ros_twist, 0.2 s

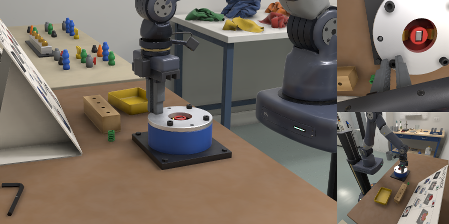R 484 -45 948, 0 0 -100, -11 99 -1, 11. Base. Camera 1042 947 1329, -48 -81 -33, -86 51 0

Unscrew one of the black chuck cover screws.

twist: {linear: {x: 0.000, y: -0.002, z: 0.003}, angular: {x: -0.01, y: 0.00, z: 1.54}}
gripper: {position: 0.000}
cmd_vel: {linear: {x: 0.000, y: 0.000}, angular: {z: 0.00}}
